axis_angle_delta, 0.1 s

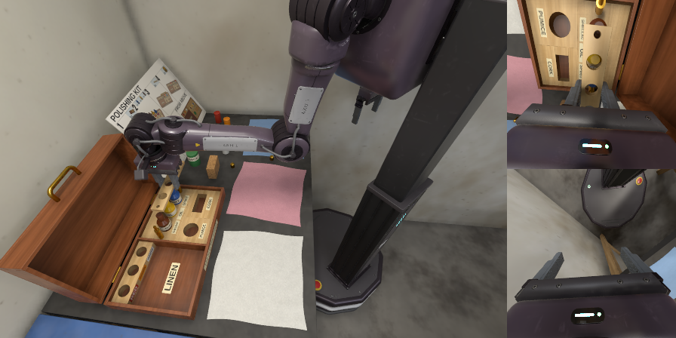R 153 -189 933, 0 0 -100, 0 100 0, 110. L 307 549 939, 0 0 -100, 70 72 0, 35. Base. Camera -237 602 1508, 56 -37 -74, -60 -80 -5

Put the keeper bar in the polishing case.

right position: 0.0 0.0 0.0
left position: -2.3 2.6 -0.2; rotation: 0.81 0.54 0.21 0.3; gripper: 2.5
base: 0.0 0.0 0.0
